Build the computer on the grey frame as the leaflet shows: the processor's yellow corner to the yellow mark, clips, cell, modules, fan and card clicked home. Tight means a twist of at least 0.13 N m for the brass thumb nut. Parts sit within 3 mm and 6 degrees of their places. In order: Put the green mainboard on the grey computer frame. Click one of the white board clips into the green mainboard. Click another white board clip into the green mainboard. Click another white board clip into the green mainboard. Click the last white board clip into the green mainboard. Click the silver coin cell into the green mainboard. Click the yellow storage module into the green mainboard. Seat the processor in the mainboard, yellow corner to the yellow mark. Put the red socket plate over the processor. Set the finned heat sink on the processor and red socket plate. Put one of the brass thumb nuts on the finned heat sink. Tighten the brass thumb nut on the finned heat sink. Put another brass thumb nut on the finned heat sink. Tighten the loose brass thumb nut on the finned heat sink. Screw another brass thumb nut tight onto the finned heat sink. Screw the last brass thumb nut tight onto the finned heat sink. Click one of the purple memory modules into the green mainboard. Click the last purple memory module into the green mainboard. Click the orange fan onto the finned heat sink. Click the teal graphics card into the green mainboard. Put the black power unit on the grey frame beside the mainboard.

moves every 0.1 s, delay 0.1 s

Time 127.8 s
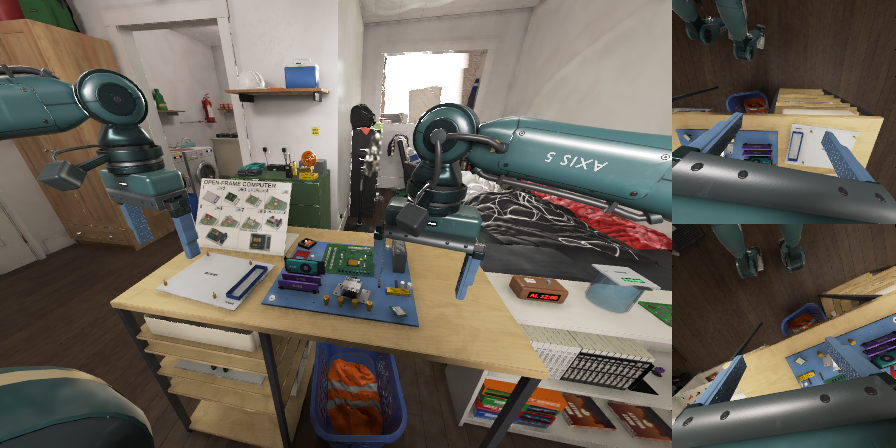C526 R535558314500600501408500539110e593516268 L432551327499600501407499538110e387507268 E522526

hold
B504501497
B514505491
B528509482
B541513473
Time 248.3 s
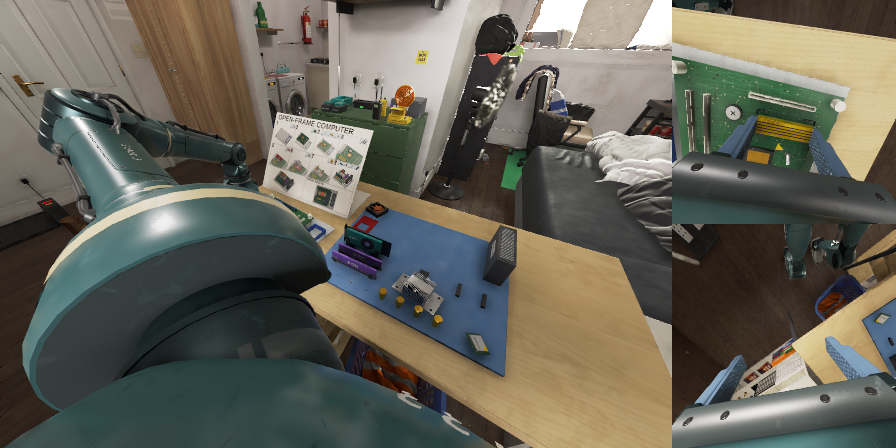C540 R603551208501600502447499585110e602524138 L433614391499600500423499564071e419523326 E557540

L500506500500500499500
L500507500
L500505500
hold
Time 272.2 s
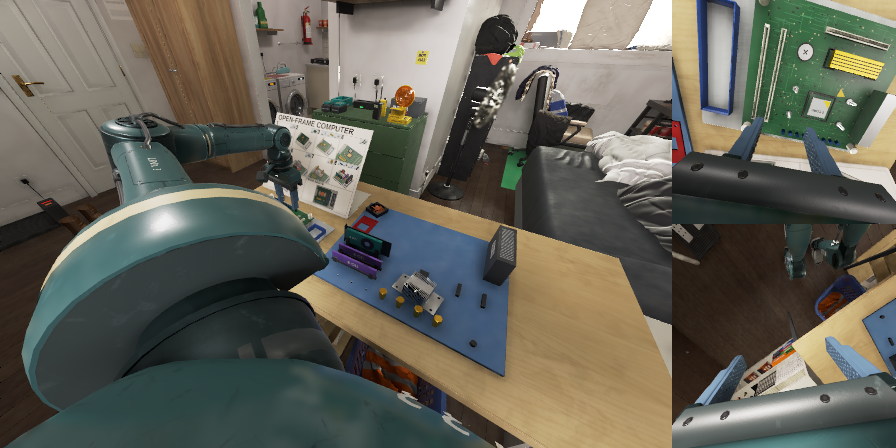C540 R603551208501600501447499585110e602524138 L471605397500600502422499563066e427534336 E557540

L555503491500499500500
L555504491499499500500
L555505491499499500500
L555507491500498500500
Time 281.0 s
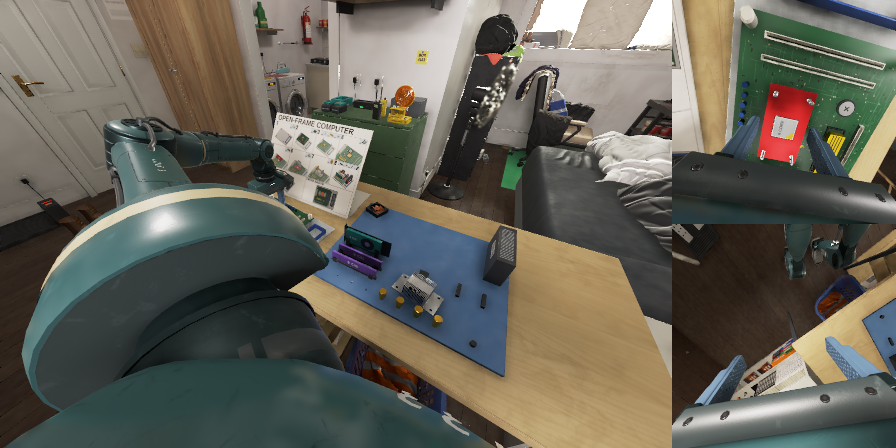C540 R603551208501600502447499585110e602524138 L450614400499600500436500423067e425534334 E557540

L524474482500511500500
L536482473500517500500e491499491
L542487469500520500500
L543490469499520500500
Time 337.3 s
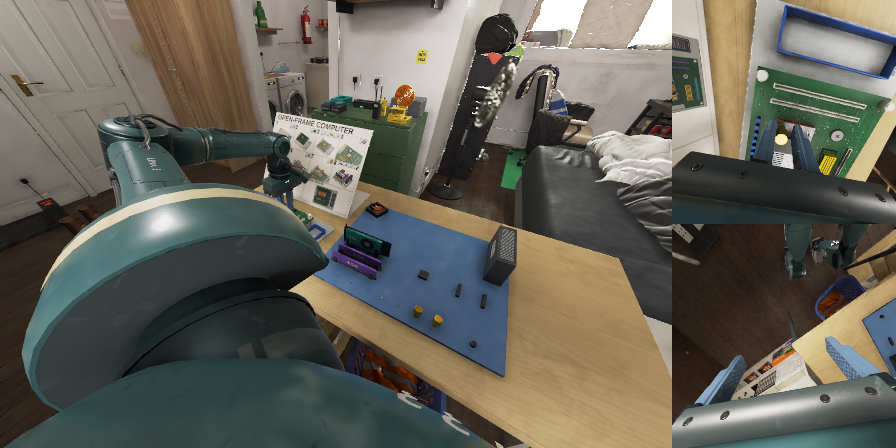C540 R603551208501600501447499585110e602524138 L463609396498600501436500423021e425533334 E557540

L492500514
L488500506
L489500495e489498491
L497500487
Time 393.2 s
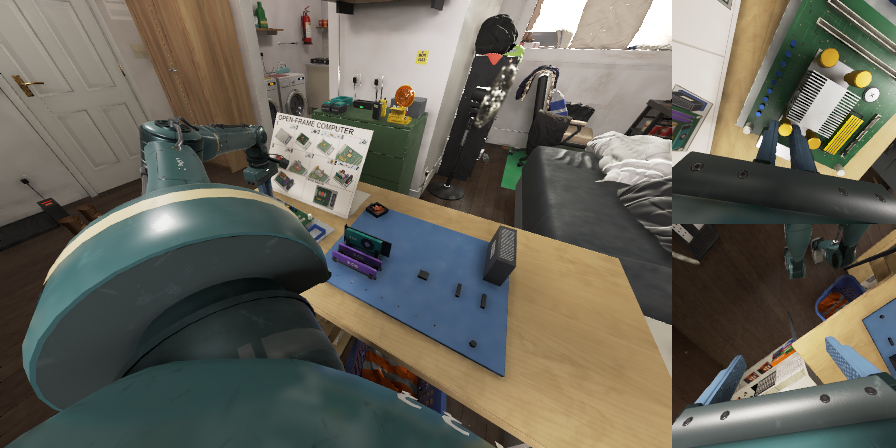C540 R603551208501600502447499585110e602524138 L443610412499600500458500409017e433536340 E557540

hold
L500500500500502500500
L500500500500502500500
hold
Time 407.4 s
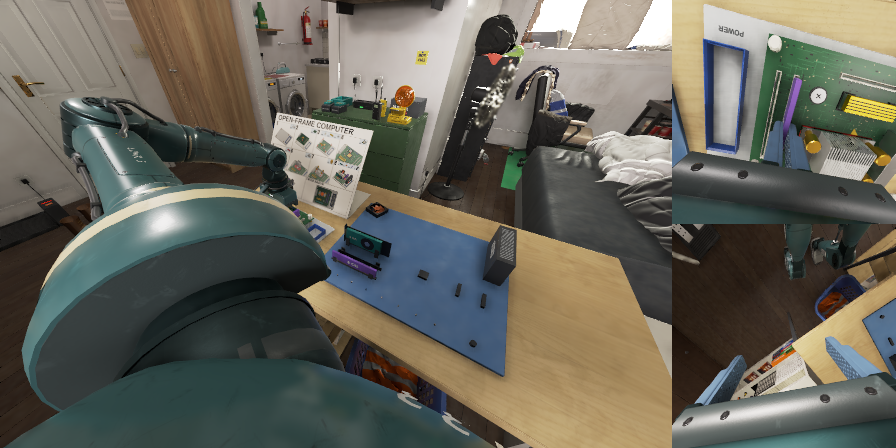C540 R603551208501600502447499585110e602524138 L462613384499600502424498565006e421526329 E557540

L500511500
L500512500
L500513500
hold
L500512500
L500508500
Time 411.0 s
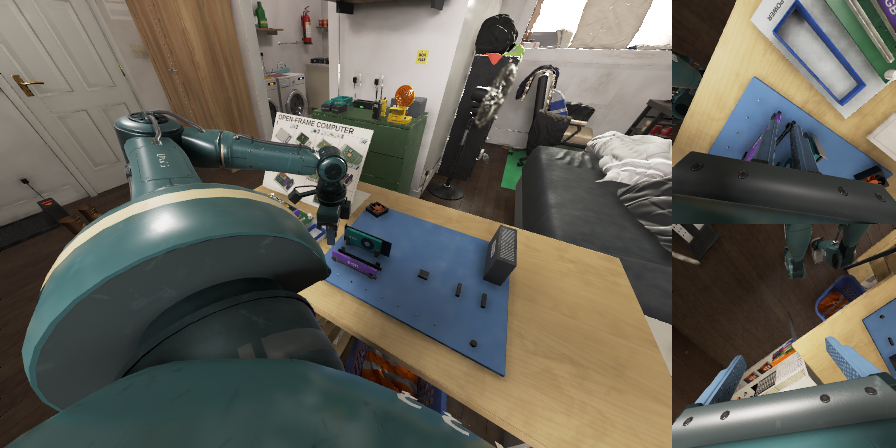C540 R603551208501600502447499585110e602524138 L504604353500600501525499597020e431534338 E557540

L524503482500519500500
L523503484500517500500
L519502487500515500500
L513501490500510500500
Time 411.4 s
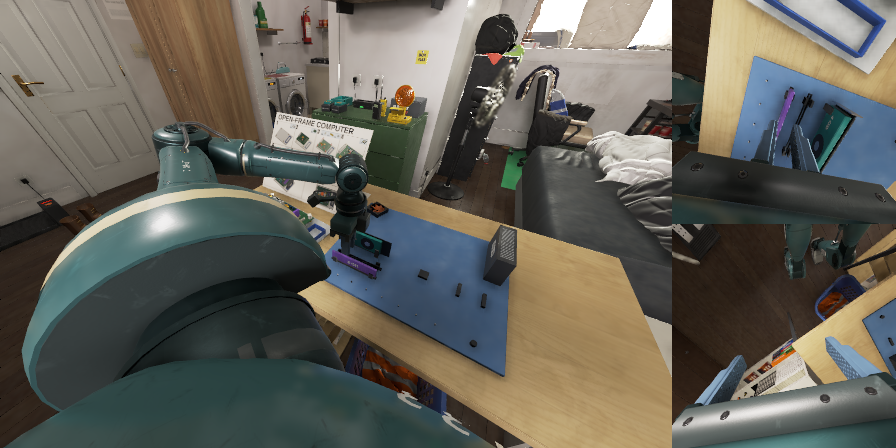C540 R603551208501600502447499585110e602524138 L512605347500600501547499588020e437538342 E557540

L508500494500506500500
L504500497500503500500
hold
hold
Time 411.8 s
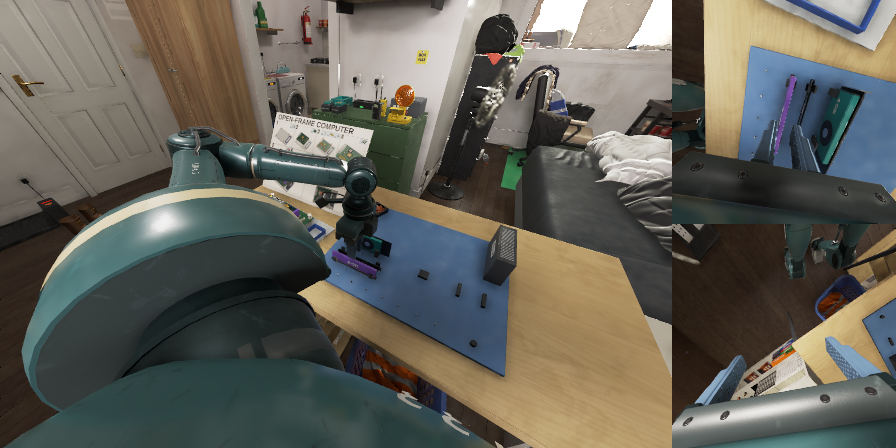C540 R603551208501600502447499585110e602524138 L515606344500600501554499584020e440541344 E557540

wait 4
L500503500
L500507500
L499517500499500500500
L499524500
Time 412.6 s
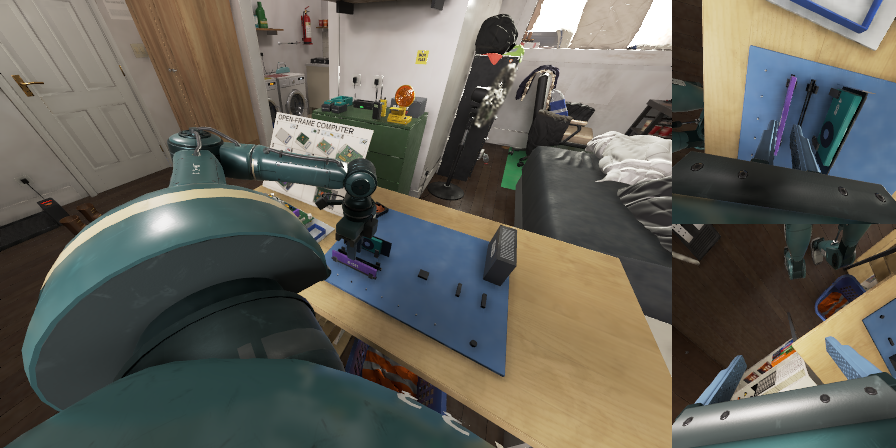C540 R603551208501600502447499585110e602524138 L515607344500600501554499584020e441541344 E557540

L499523500
L500517500
L500508500
L500502500
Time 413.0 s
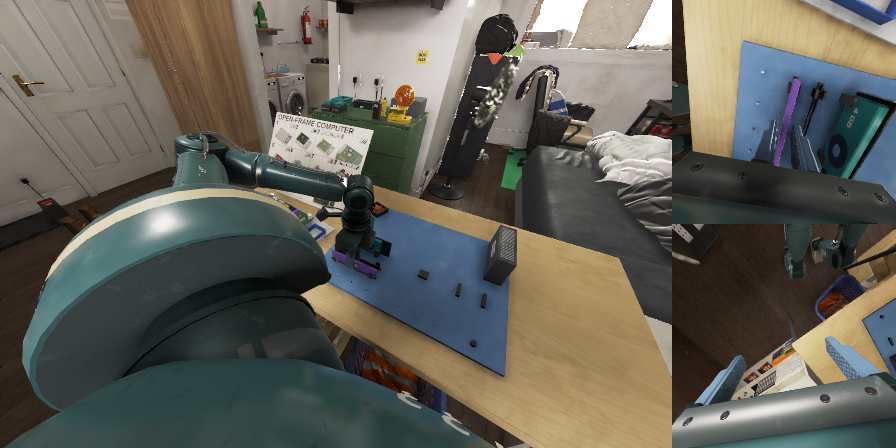C540 R603551208501600502447499585110e602524138 L515616344500600500554500584020e442543345 E557540

hold
L500500500500500500481
hold
hold
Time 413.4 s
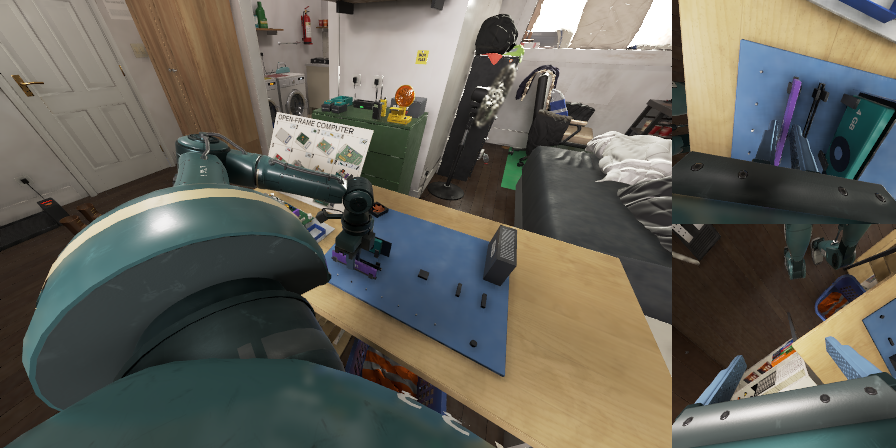C540 R603551208501600502447499585110e602524138 L515617344500600500554500584009e442543345 E557540

hold
hold
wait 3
L500495500
L500488500
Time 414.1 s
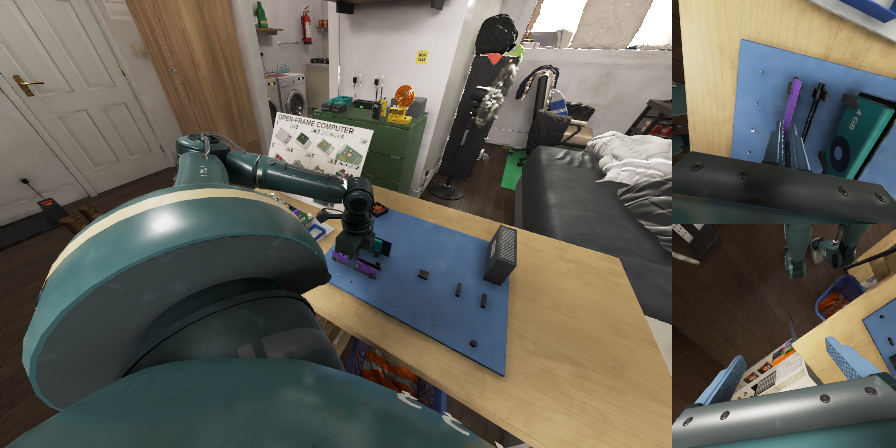C540 R603551208501600502447499585110e602524138 L515617344500600500554500584006e442543345 E557540

L498477501500498500500
L495470503500496500500
L488477509500490500500
L481490514500484500500
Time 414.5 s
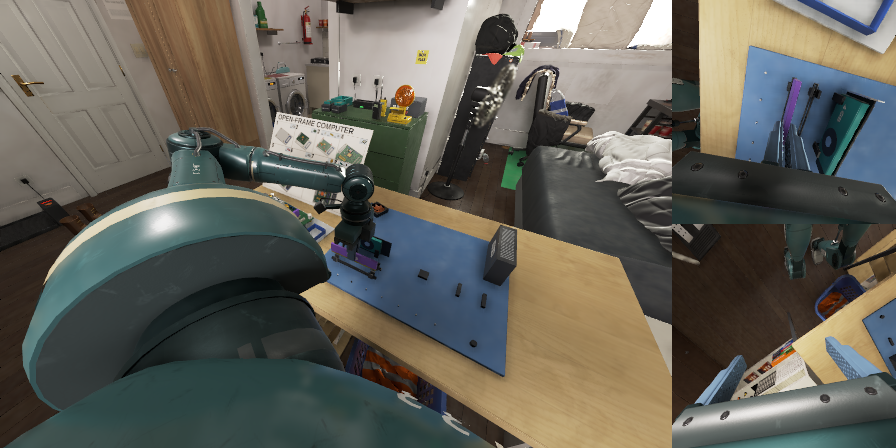C540 R603551208501600502447499585110e602524138 L514608345500600501552499586006e439540344 E557540

L477497517500480500500
L476499517500480500500
L476499517500480500500e483490488
L477499517500480500500
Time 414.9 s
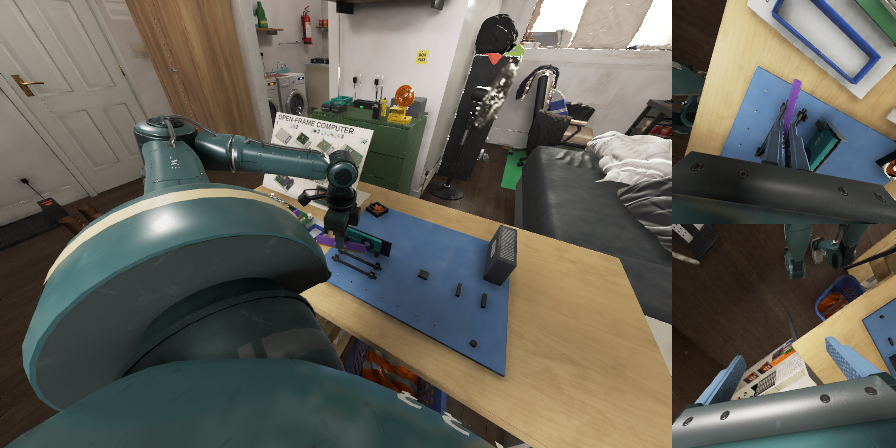C540 R603551208501600502447499585110e602524138 L504605352500600501524499597006e430533338 E557540

L477498517500480500500
L476499516500481501500
L477499517500481500500
L477499517500481500500
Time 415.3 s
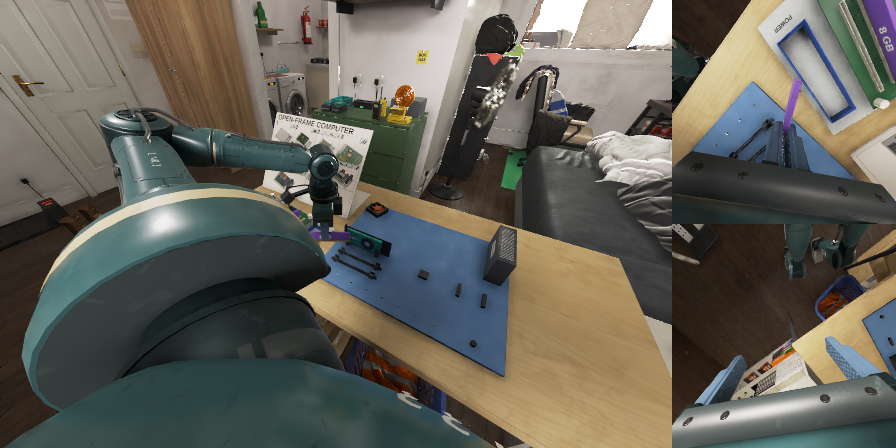C540 R603551208501600502447499585110e602524138 L494605360500600501494499600006e425529333 E557540

L477499517500481500500
L477498516500480500500
L477498516500480500500
L477499517500481500500
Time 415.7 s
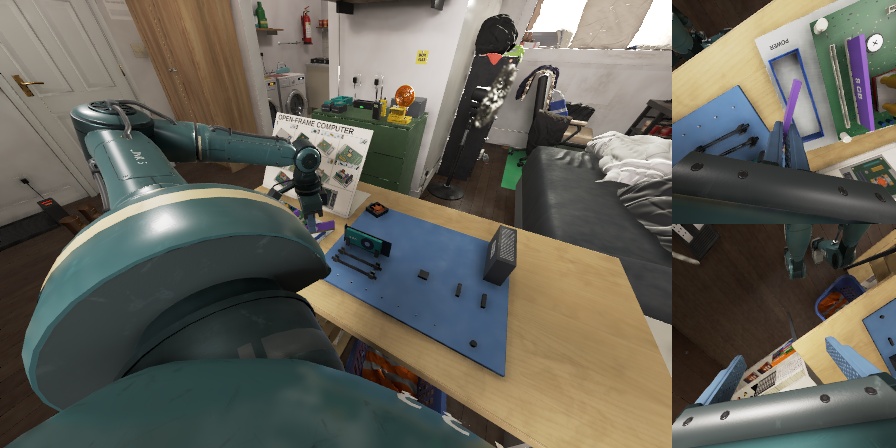C540 R603551208501600502447499585110e602524138 L483604367500600500465500594006e421526329 E557540

L477499517500481500500
L477499517500480500500
L477499517500481500500
L478500516500482501500
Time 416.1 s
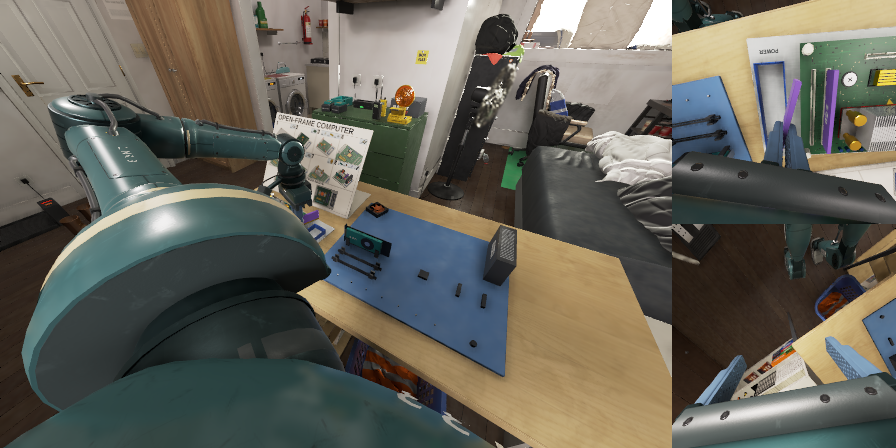C540 R603551208501600502447499585110e602524138 L473604375500600500440500580006e420524327 E557540

L481507513500484501500
L486514510501488500500
L493516506501493500500
L498513502
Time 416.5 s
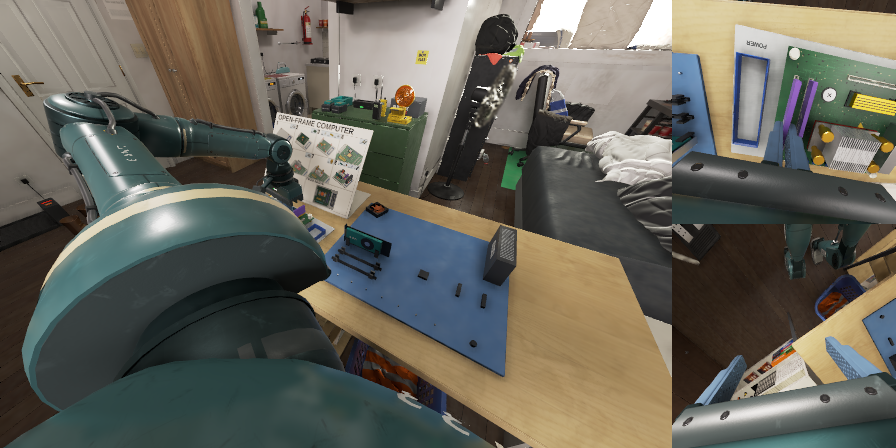C540 R603551208501600502447499585110e602524138 L466607379500600501425499566006e420524327 E557540

L500508500
hold
hold
hold
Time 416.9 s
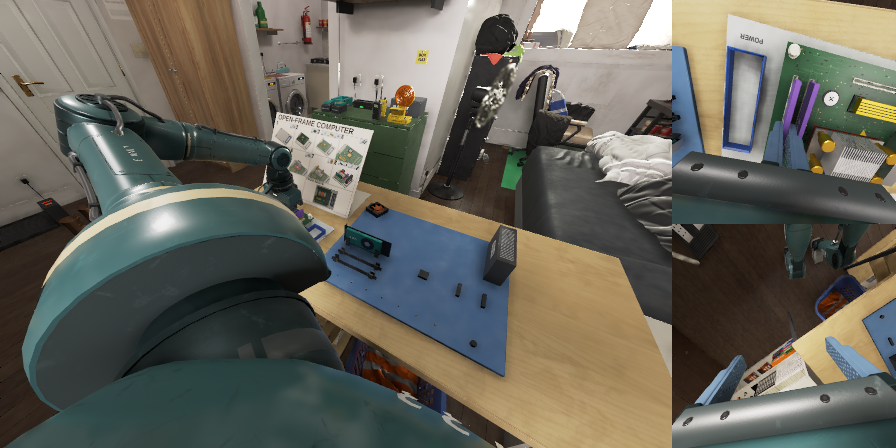C540 R603551208501600502447499585110e602524138 L466610380499600501424499564006e421525328 E557540

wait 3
L500502500
L500504500
L500507500
L500507500
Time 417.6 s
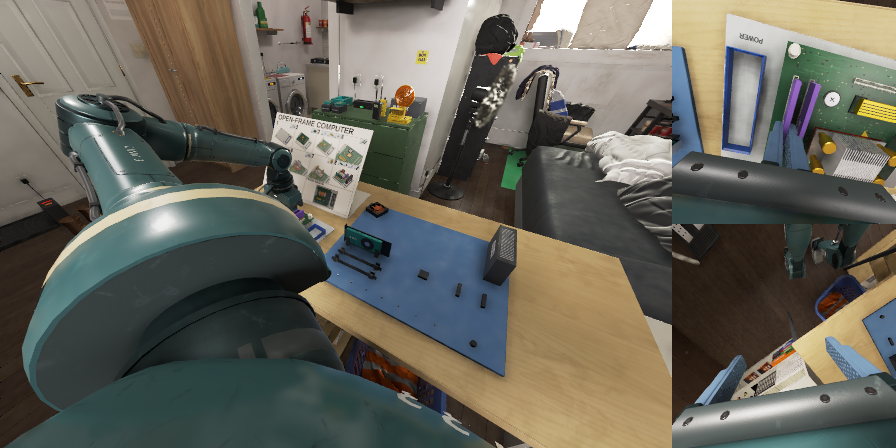C540 R603551208501600502447499585110e602524138 L466612380499600501424499565006e421525328 E557540

L500505500
L500503500
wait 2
L500506500
L500511500
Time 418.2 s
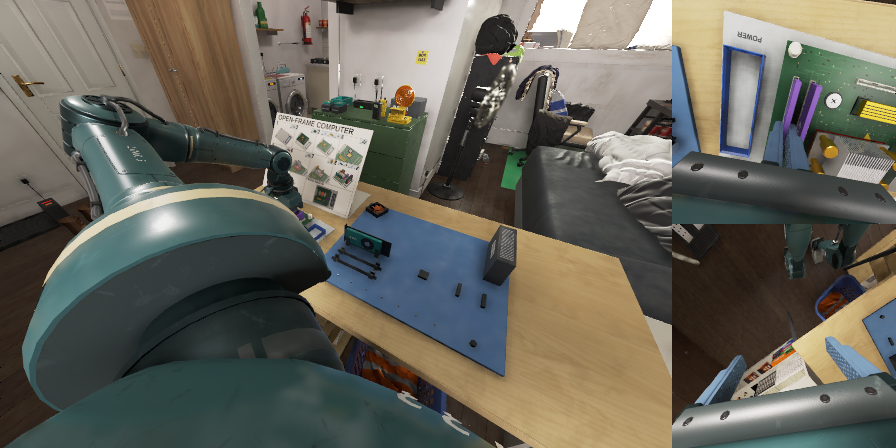C540 R603551208501600502447499585110e602524138 L466613380500600501424499564006e421525329 E557540

L500512500
L500513500
hold
L500512500
L500508500
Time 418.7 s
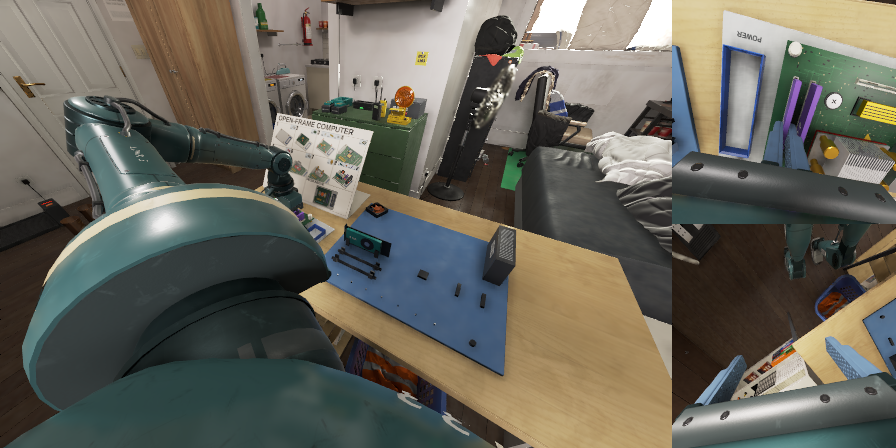C540 R603551208501600502447499585110e602524139 L466613381499600501423499564006e421526330 E557540

L500503500e498504499
L500500500
L500498500
hold
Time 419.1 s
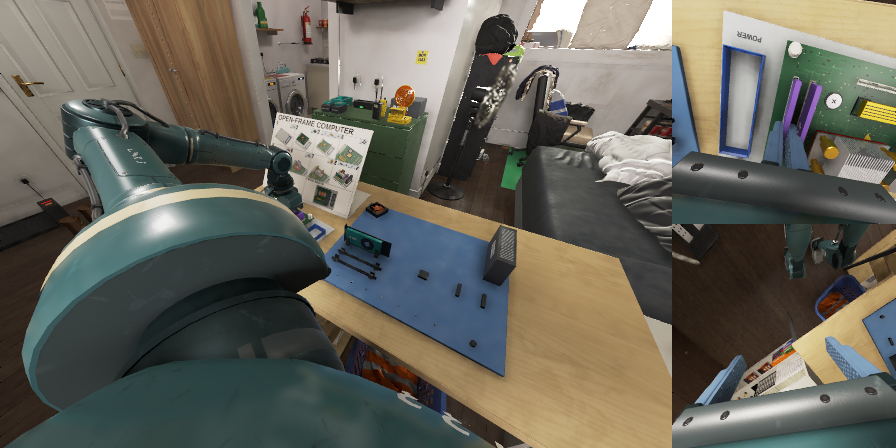C540 R603551208501600502447499585110e602524138 L466613380499600501424499564006e421526328 E557540

hold
L500500500
L500502500
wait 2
L500501500500501500510
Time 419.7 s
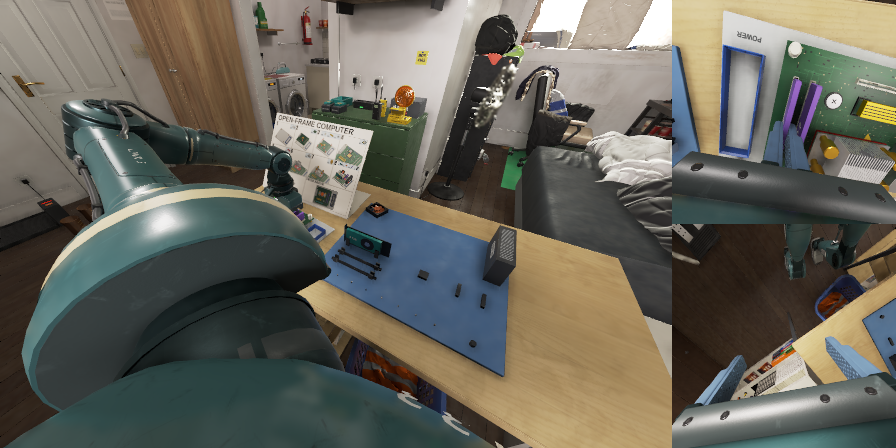C540 R603551208501600502447499585110e602524138 L466613380499600501424499564006e421526329 E557540

L500501500500501500508
hold
hold
hold
L500493500
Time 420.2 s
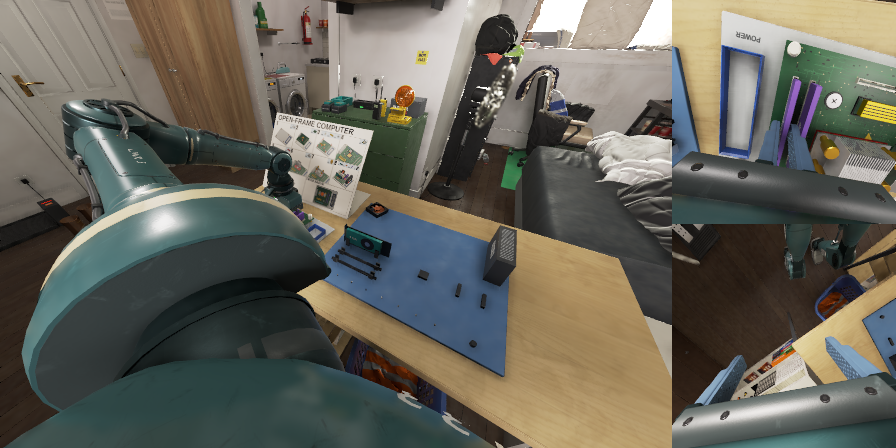C540 R603551208501600502447499585110e602524138 L466614380499600501424499565014e421526329 E557540

L501483500500499500500
L504469501500498499500
L510461504500495499540
L521474509501489499540
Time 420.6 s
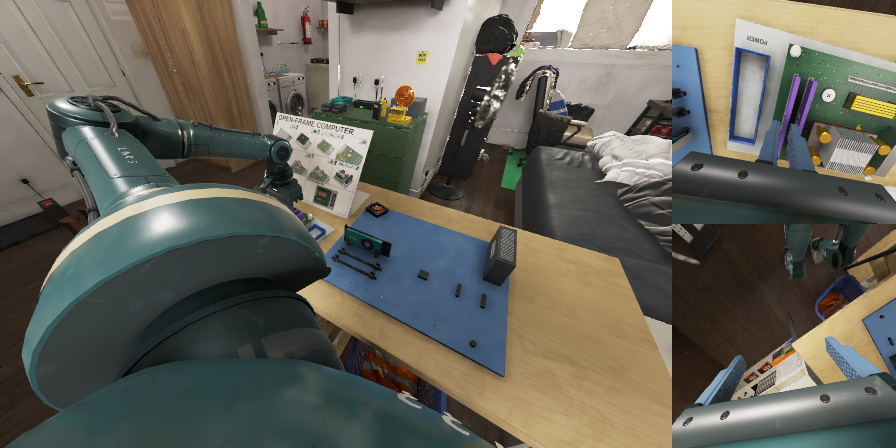C540 R603551208501600502447499585110e602524138 L467604380500600501422499563015e420525327 E557540

L532495513501484499540
L538506515502481499540
L539507515502480499535
L538506515502480499500
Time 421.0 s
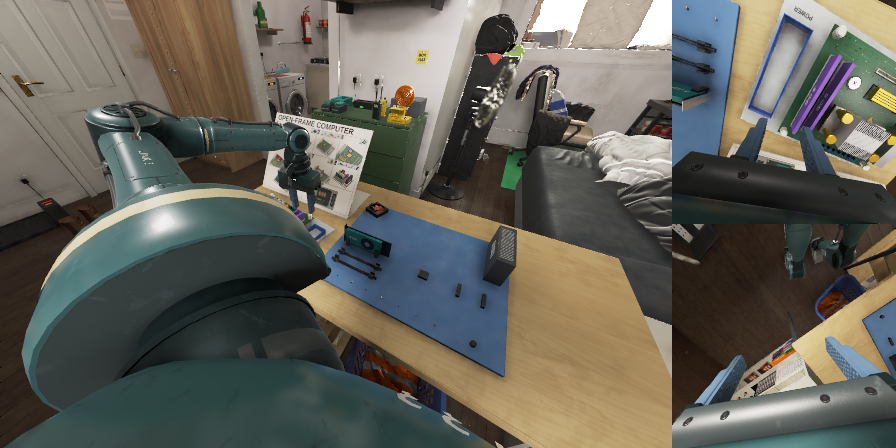C540 R603551208501600502447499585110e602524138 L483601386501600504408500539056e427531335 E557540

L537506515503481500500
L537506515503481500500
L538506515503481499500
L538506516503481499500
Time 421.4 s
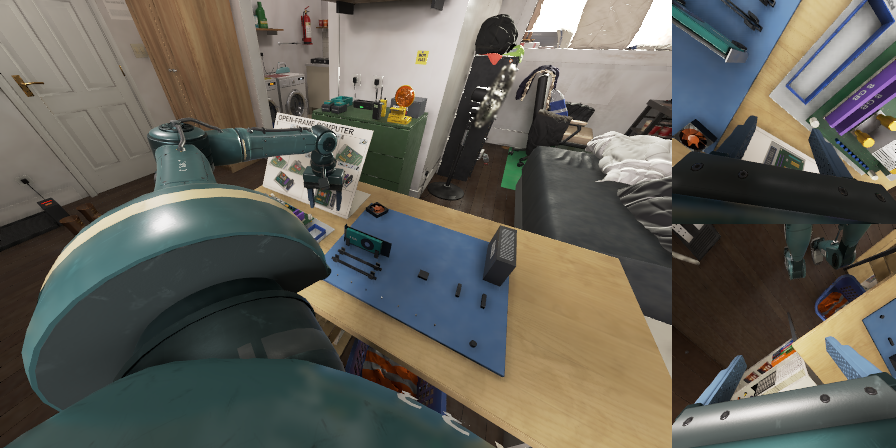C540 R603551208501600502447499585110e602524138 L499604393501600508401500511073e439540344 E557540

L537506515503481500500
L537506515503480500500
L537506515503481501500
L537505515503481501500
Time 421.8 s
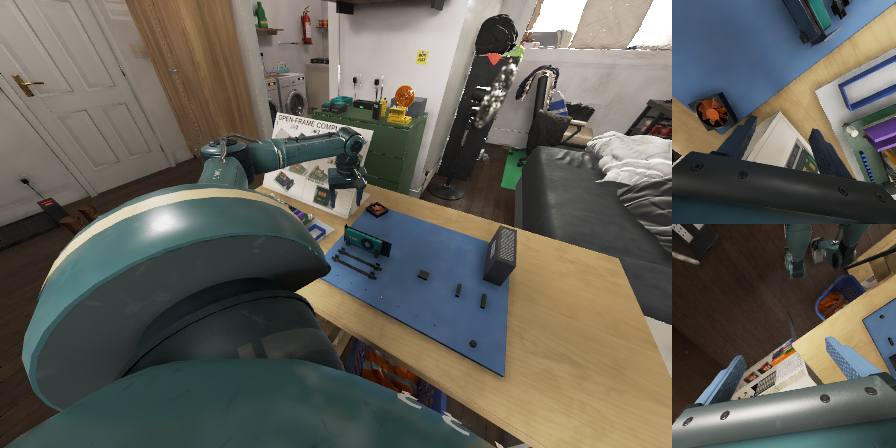C540 R603551208501600502447499585110e602524138 L513606399498599511401500485073e451546348 E557540

L537505515503481501500e544511507
L537506515503481501500e547507505
L536506515503481501500
L533505513503483501500
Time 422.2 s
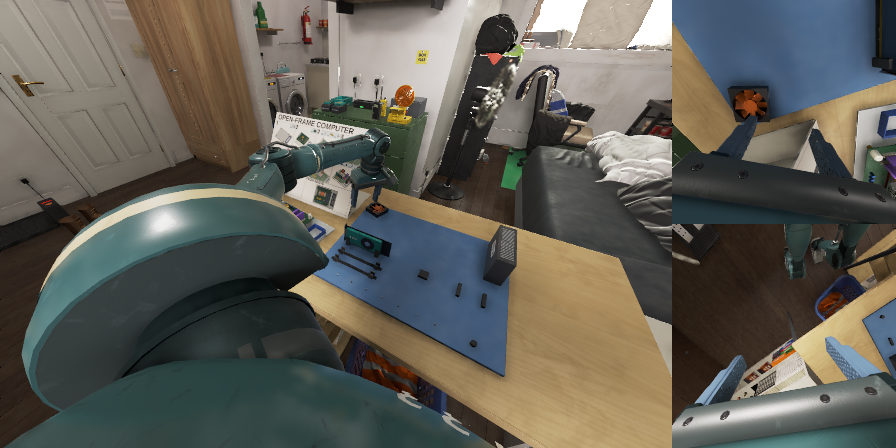C540 R603551208501600502447499585110e602524138 L531609406492599514411499454073e477552352 E557540

L528504510502486501500
L519503508502490500500
L511502505502494500500
L505501503
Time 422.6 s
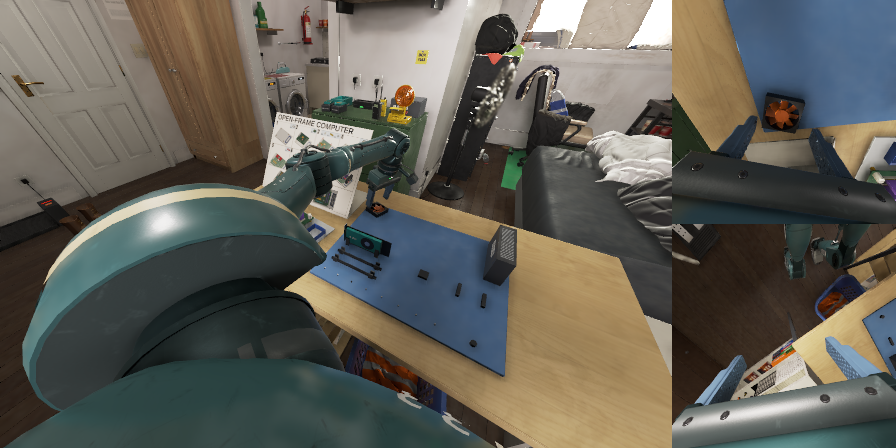C540 R603551208501600502447499585110e602524138 L540610409489598514419500441073e489553351 E557540

hold
L500500500500500500500
L499500500
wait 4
L500503500
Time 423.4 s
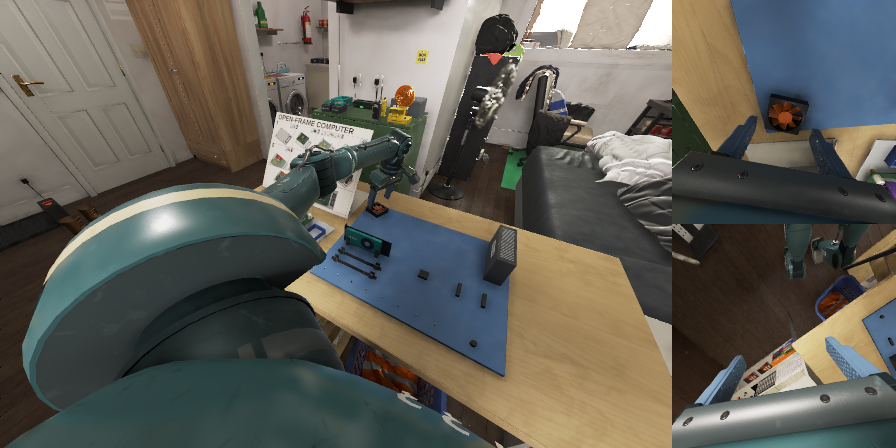C540 R603551208501600502447499585110e602524138 L541610409489598515420500440073e492553350 E557540

L499512500
L499521500
L499522500
L500516500
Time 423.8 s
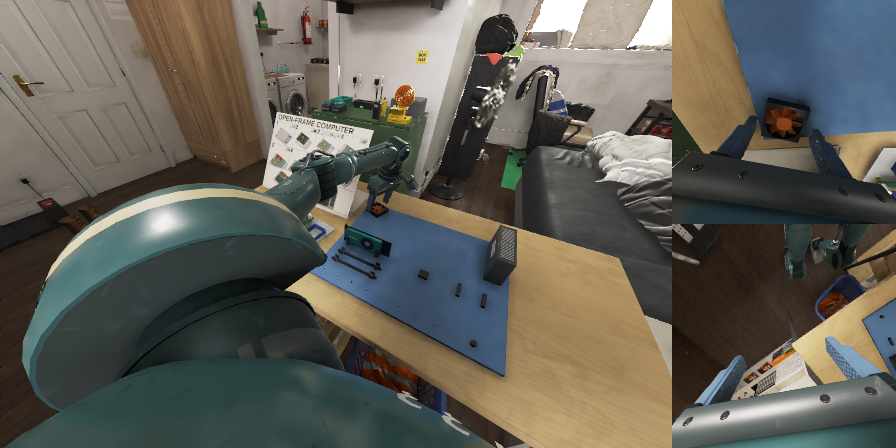C540 R603551208501600502447499585110e602524138 L540617409489598515420500440073e493555349 E557540

L500508500
hold
hold
L500500500500500500460
L500500500500500500460
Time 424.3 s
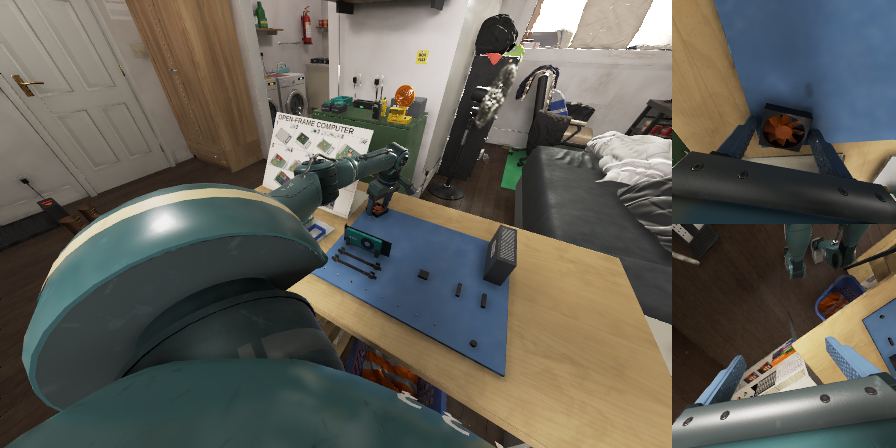C540 R603551208501600502447499585110e602524138 L540619409489598515420500440073e493556349 E557540

L500500500500500500460
L500500500500500500460
L500500500500500500490
L500500500500500500490
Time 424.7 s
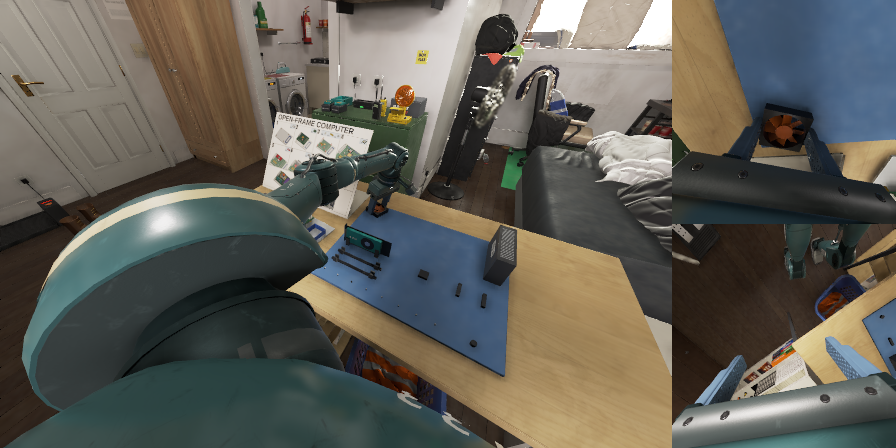C540 R603551208501600502447499585110e602524138 L540619409489598515420500440057e493556349 E557540

L500500500500500500490
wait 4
L500493500
L500485500
L497470500
L492459499500499500500
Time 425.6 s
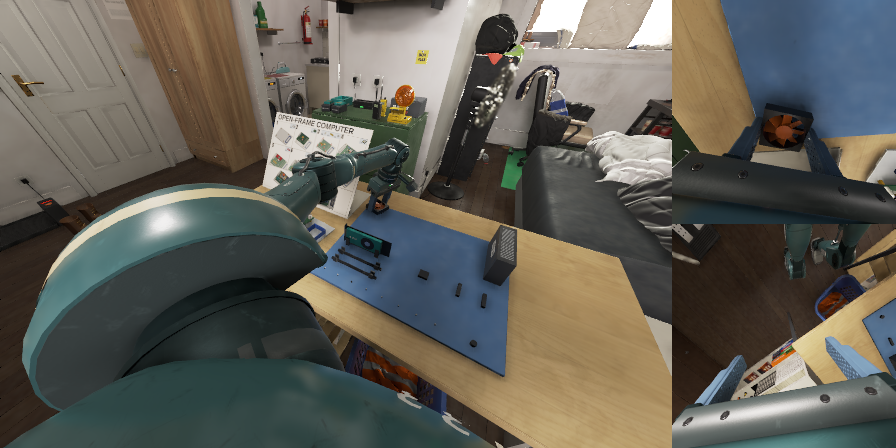C540 R603551208501600502447499585110e602524138 L540615409489598515420500440057e492555349 E557540

L487451498
L484447498e480478506
L483446498499499500500e482476504
L482447498
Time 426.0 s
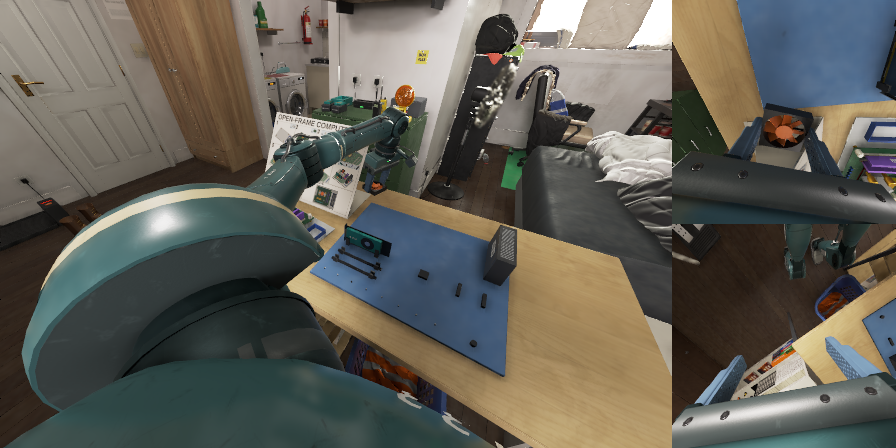C540 R603551208501600501447499585110e602524138 L535593409489598515421501439057e484548352 E557540

L481448498500498500500
L478451498
L465473496500498501500
L452496495499497501500
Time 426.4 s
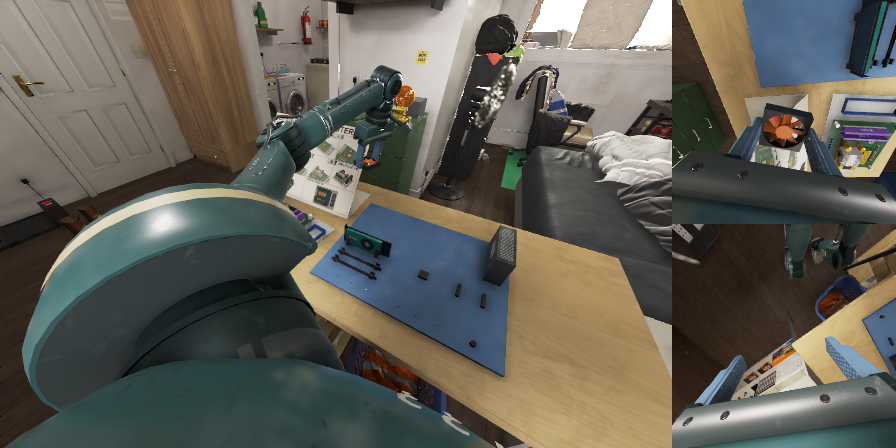C540 R603551208501600502447499585110e602524138 L523572408489598515423501437057e474540353 E557540

L446512496499496500500
L447518495499496500500
L447520494500496500500
L447519495500496500500
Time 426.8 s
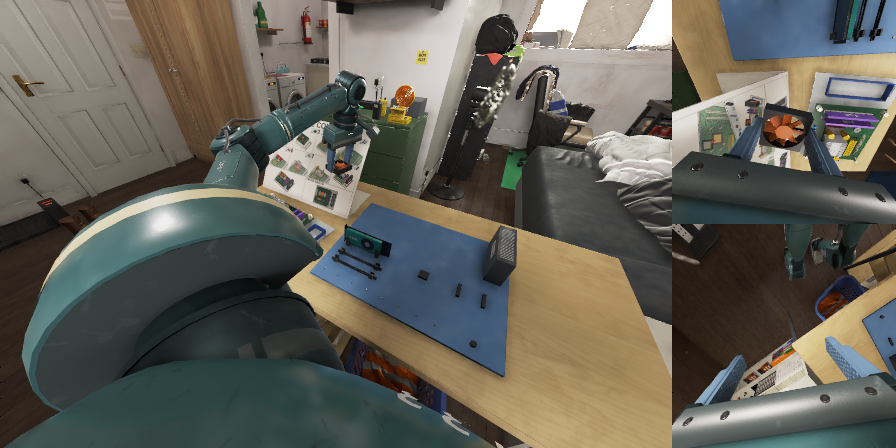C540 R603551208501600502447499585110e602524138 L503577406487598514426500433057e457541351 E557540

L447519495499496500500
L447519495499496500500
L447519495500496500500
L447519495500496500500e466487477
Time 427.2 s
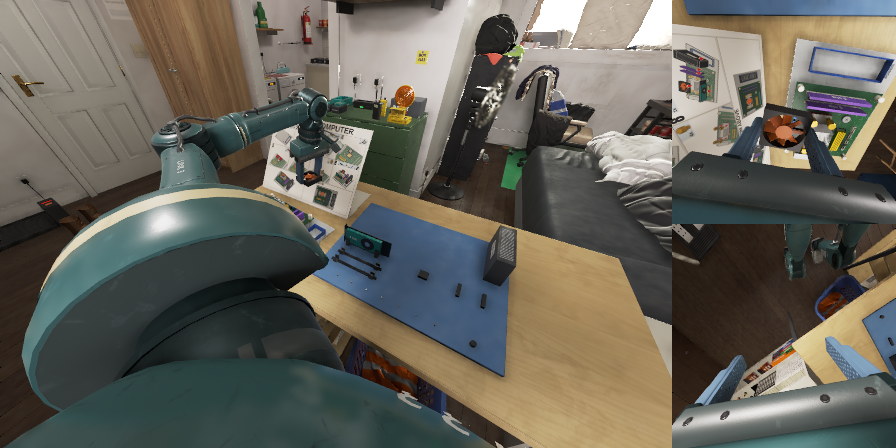C540 R603551208501600502447499585110e602524138 L479585404487598513430500429057e438537343 E557540

L447519495500496500500e471490478
L449519495500496500500
L456521496500497500500
L466523497500497500500
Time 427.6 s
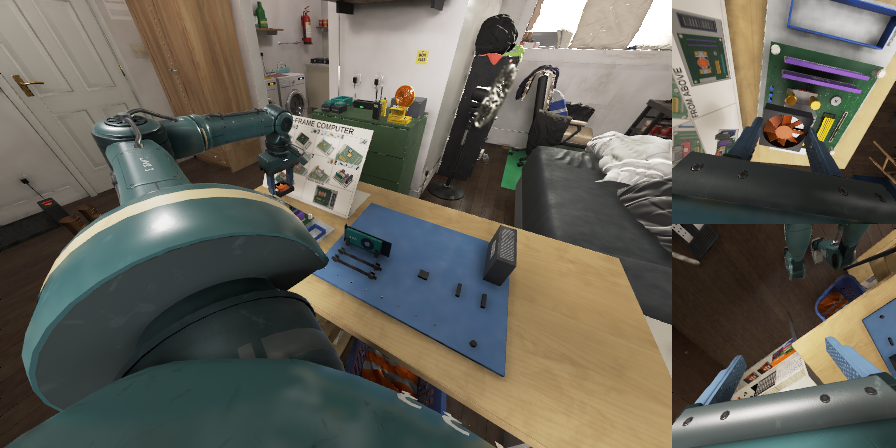C540 R603551208501600502447499585110e602524138 L455595402486598512434500425057e423531332 E557540

L481520498
L493515499
L499508500
hold
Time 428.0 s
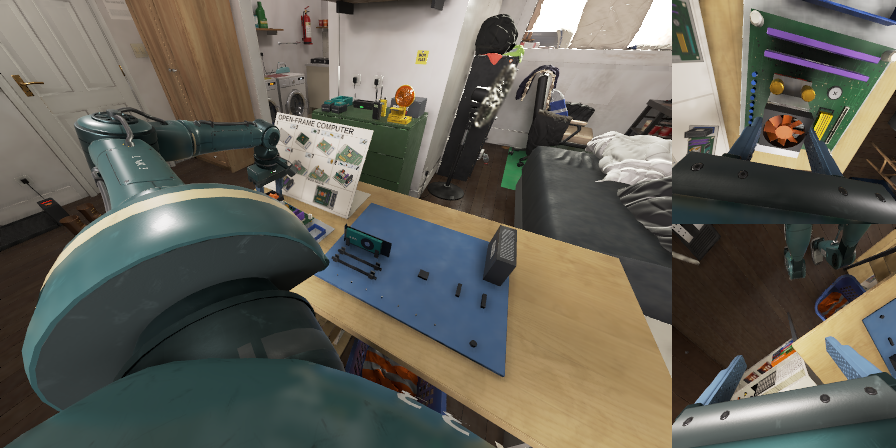C540 R603551208501600502447499585110e602524138 L450602401486598512435500424057e422530330 E557540

hold
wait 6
L501503500
L501506500
L500505500
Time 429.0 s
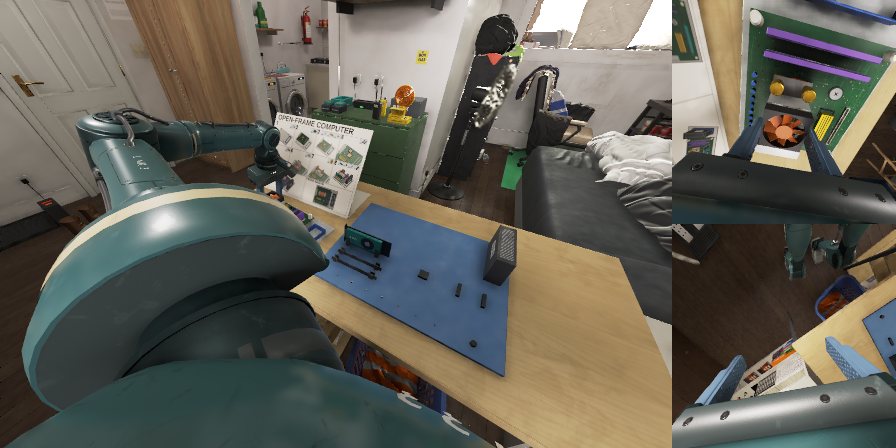C540 R603551208501600502447499585110e602524138 L450603401486598512435500424057e422531331 E557540

hold
hold
L500507500
L500511501
L500512501
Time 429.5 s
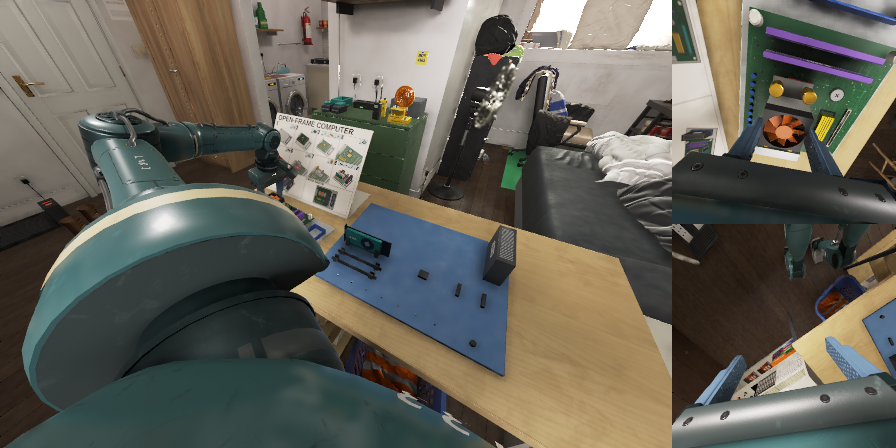C540 R603551208501600502447499585110e602524139 L450603402486598513436500424057e422531332 E557540

L500513501
hold
L500512501
L500508501
L501503501
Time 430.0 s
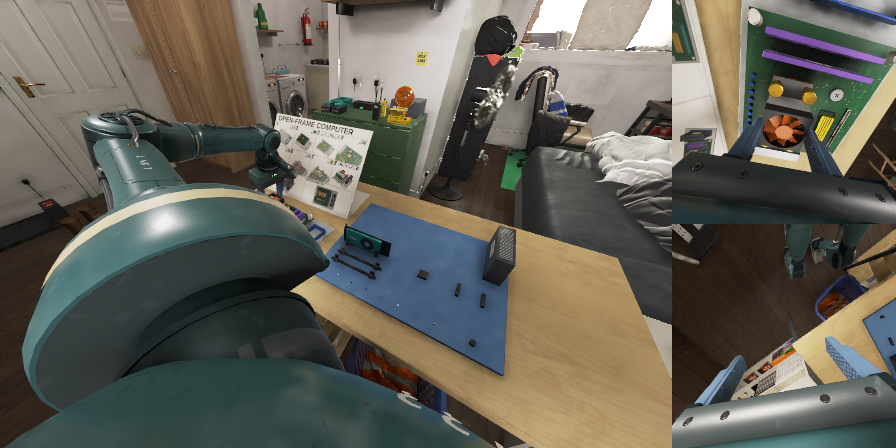C540 R603551208501600502447499585110e602524139 L450603402486598512436500424057e422531332 E557540

L501500500
L501498500
hold
hold
L501500501
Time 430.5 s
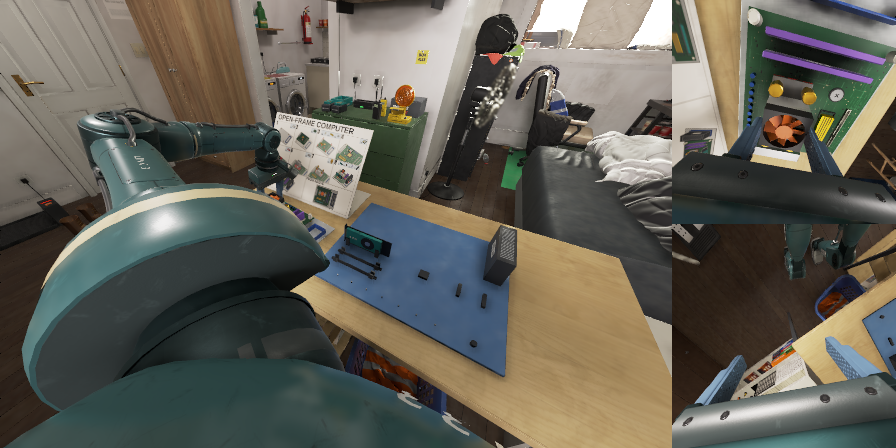C540 R603551208501600501447499585110e602524138 L450603401486598512435500424057e422531331 E557540

L501501501
L501502501
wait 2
L501501500500500500510
hold
